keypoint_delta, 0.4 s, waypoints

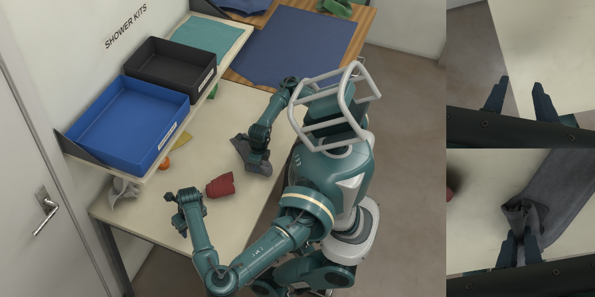R 123 1443 1147, 3 100 3, 36 -4 93, 11. L -124 1367 818, -4 100 6, 76 0 64, 38. Base. Camera 2255, -1 76 65, 100 1 0

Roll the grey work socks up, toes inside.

R502498503498499498494501490 L501500500 B500500500
